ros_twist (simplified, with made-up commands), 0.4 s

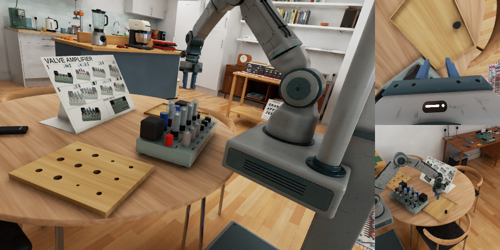R 601 -135 902, -1 1 -100, -21 -98 0, 41. Base. Camera -99 772 1128, 56 -75 -35, -77 -63 13

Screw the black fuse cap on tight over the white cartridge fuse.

twist: {linear: {x: 0.116, y: -0.182, z: -0.136}, angular: {x: 0.01, y: -0.01, z: 0.77}}
gripper: {position: 0.041}
cmd_vel: {linear: {x: 0.000, y: 0.000}, angular: {z: 0.000}}
